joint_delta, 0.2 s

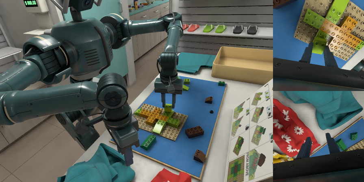R joints 100 64 -97 103 -85 91 -20, 449 -323 143, 0 0 -100, -86 51 0, 40. L joints 97 17 -106 95 -85 75 0, 440 24 71, 1 0 -100, -97 -24 -1, 30. Torso joints 345. Base. Camera 667 -559 543, -47 70 -53, 86 51 -9

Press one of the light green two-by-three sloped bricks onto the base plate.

L507506500617480497519470 B500500500
